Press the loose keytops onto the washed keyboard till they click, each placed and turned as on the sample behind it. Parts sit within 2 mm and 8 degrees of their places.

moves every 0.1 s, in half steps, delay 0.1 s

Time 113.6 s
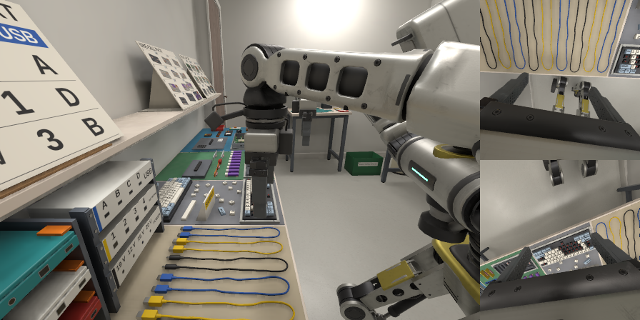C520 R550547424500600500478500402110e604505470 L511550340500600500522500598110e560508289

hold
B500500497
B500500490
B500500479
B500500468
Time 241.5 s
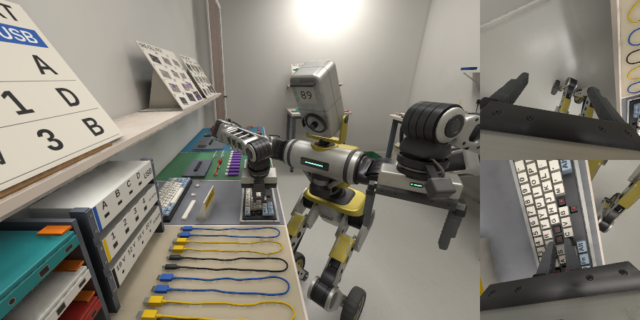C520 R513599420501595533600500496017e481547468 L577572340500600500417500556110e642540364

hold
hold
hold
R500498500
R500490500
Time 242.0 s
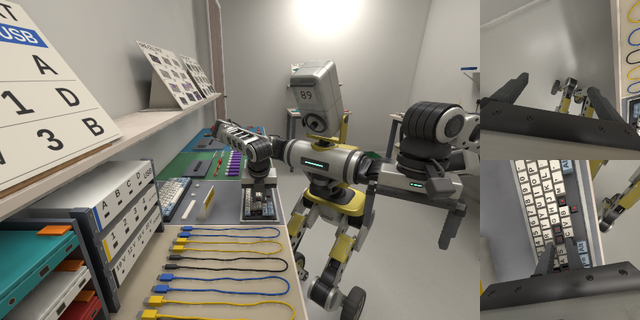C520 R513599420501595533600500497022e481548468 L577572340500600500417500556110e642540364

R500484500
R500488500
hold
hold
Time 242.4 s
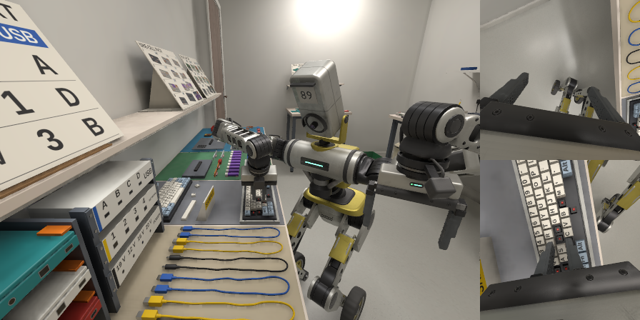C520 R513597420501595533600500497022e482547468 L577572340500600500417500556110e642540364

R500500500500500500478
hold
hold
hold
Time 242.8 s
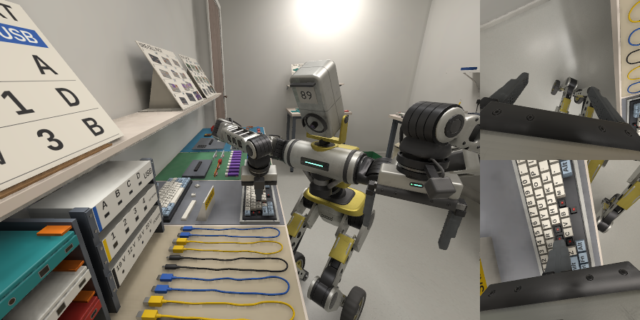C520 R513597420501595533600500497000e482547468 L577572340500600500417500556110e642540364

R500502500
R500510500
R498520501
R498524501
R498522501
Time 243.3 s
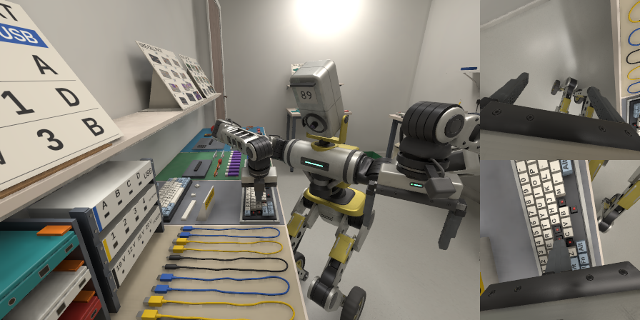C520 R513599420501595533600500497000e481548468 L577572340500600500417500556110e642540364

R500522500
hold
hold
R500500500e503492503
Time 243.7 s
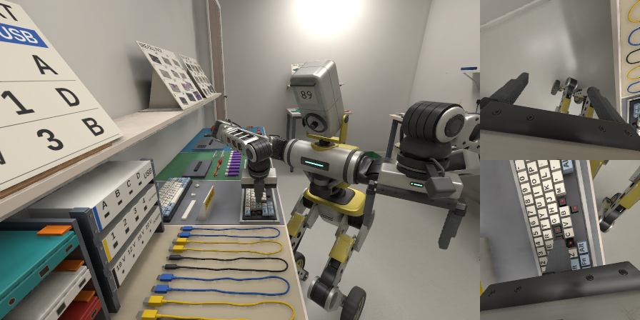C520 R513599420501595532600500497000e481548468 L577572341500600500417500556110e642540363

R498482501500502500526
R497468500500514500500
R492468496500526500500
R481480493500540500500
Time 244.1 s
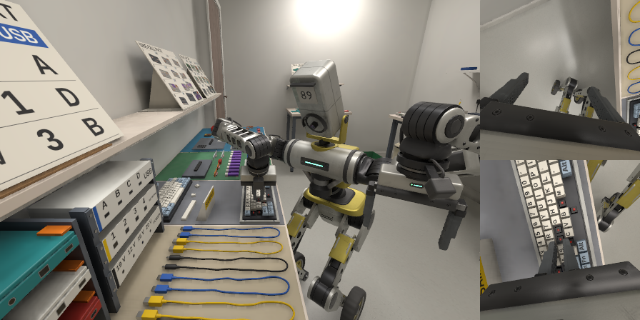C520 R512596420502595532600500493026e482546469 L577572340500600500417500556110e642540363

R471486490500552500500
R461490488500564500500e492494522
R456492485500574500500
R450492484500580500500
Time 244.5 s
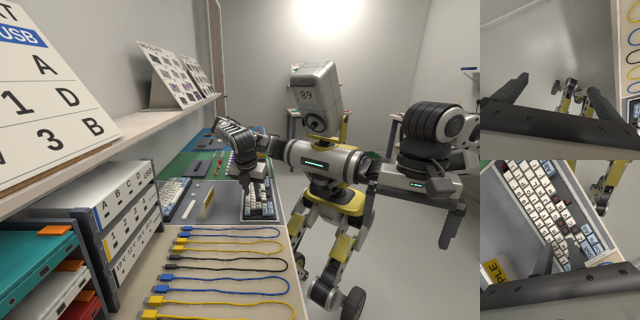C520 R506592418515595529589500455026e480545472 L577572340500600500417500556110e642540364

R446492482502586499500
R442488483502590499500e488498533
R440486485500592497500e489492537
R439482486499594498500
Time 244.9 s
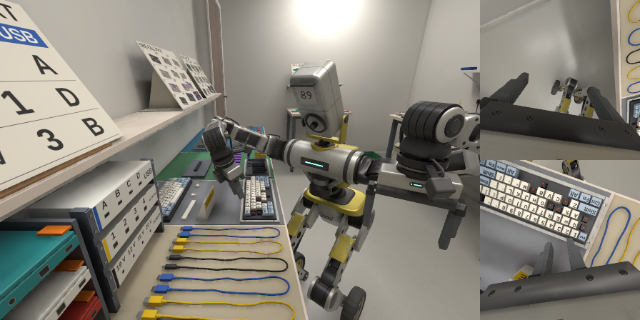C520 R494590415530594515544500410026e478545478 L577572340500600500417500556110e642540364

R436482488500594497500
R437482493500594497500
R438480497499594498500e497486549
R440482500499594498500e502482553
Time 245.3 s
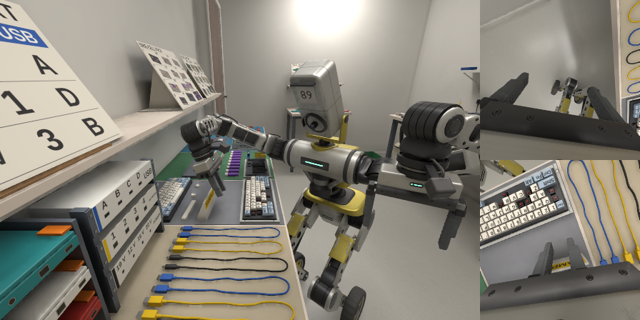C520 R481586412535593490473500404026e475544488 L577572340500600500417500556110e642540363

R443486503499594498500e504484551
R441496507500594500500e506484547
R441510510501590502500e508484540
R439536511503582500500e499500530
